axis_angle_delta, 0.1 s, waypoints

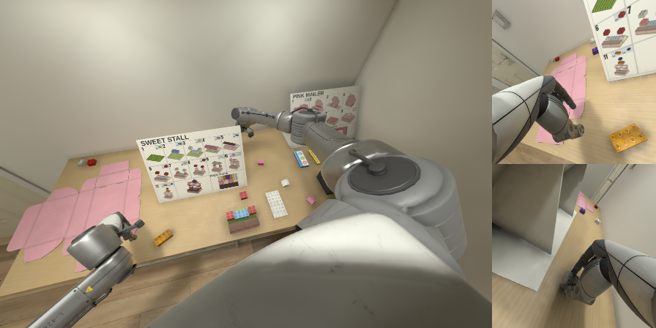R 716 -322 25, 0 0 -100, 44 90 -1, 15, tips 15 28 134, 17 70 135, 7 49 68, -11 46 60. L 494 214 102, 0 0 -100, -98 -21 0, 22, tips 14 -24 134, 16 -78 136, 7 -46 80, -11 -43 71. Base. Head -33 52. Camera 119 -41 735, 51 -33 -79, -54 -84 0

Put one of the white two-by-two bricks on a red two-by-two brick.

right position: -0.2 -2.1 5.8; rotation: 0.45 0.89 0.09 5.7; gripper: 0.0; thumb: 0.2 2.9 -1.0; index: 0.5 -2.7 -1.1; middle: 0.0 -0.1 0.1; ring: 0.0 -0.1 0.0
left position: 0.0 0.0 0.0; rotation: -0.02 0.07 -1.00 0.9; gripper: 2.2; thumb: 0.0 0.0 0.0; index: 0.0 0.0 0.0; middle: 0.0 0.0 0.0; ring: 0.0 0.0 -0.1
base: 0.0 0.0 0.1
head: 0.2 0.0
